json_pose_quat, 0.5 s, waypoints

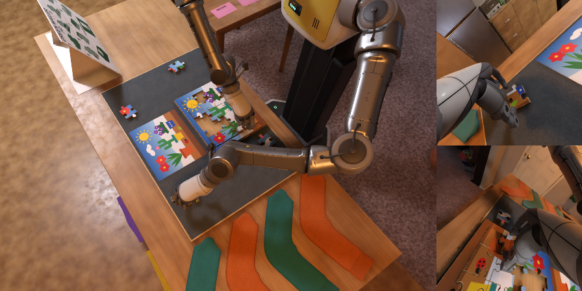R 429 99 887, -4 1 -100, 5 100 1, 26, tips 15 21 123, 17 78 124, 7 48 68, -11 47 60. L 750 242 873, 1 0 -100, -98 18 -1, 30, tips 14 -19 122, 16 -83 124, 7 -47 80, -11 -44 71. Base. Camera 883 606 1896, -27 -41 -87, -83 56 0
{"right": {"position": [0.429, 0.099, 0.887], "rotation": [0.021, -0.023, -0.999, -0.006], "gripper": 0.026, "thumb": [0.015, 0.021, 0.123], "index": [0.017, 0.078, 0.124], "middle": [0.007, 0.048, 0.068], "ring": [-0.011, 0.047, 0.060]}, "left": {"position": [0.750, 0.242, 0.873], "rotation": [0.003, -0.640, 0.768, -0.005], "gripper": 0.030, "thumb": [0.014, -0.019, 0.122], "index": [0.016, -0.083, 0.124], "middle": [0.007, -0.047, 0.080], "ring": [-0.011, -0.044, 0.071]}, "base": [0.000, 0.000, 0.000]}

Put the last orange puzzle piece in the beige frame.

{"right": {"position": [0.429, 0.099, 0.881], "gripper": 0.011, "thumb": [0.016, 0.034, 0.120], "index": [0.019, 0.066, 0.120], "ring": [-0.011, 0.047, 0.061]}, "left": {"position": [0.749, 0.241, 0.862], "thumb": [0.015, -0.019, 0.122], "index": [0.016, -0.082, 0.124]}}
